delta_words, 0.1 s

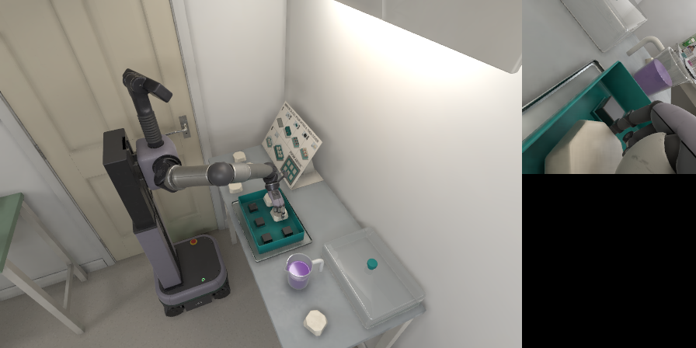R 51 1042 871, 0 100 0, 34 0 -94, 42, tips 13 3 105, 13 76 106, 6 38 53, -8 35 47. Base. Camera 1099, -2 68 73, 100 3 0

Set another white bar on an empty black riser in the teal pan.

R up 1 open 3t500497500i500502500m500500500r500499501 B500500500
